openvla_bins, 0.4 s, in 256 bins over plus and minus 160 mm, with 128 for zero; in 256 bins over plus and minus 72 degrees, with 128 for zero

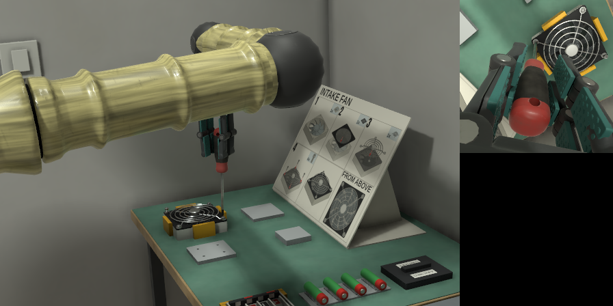R -27 -13 1577, 5 96 28, -86 -10 51, 31. Base. Camera 631, -6 -96 -28

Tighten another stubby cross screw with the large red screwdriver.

131 128 128 124 54 106 0 128 128 128
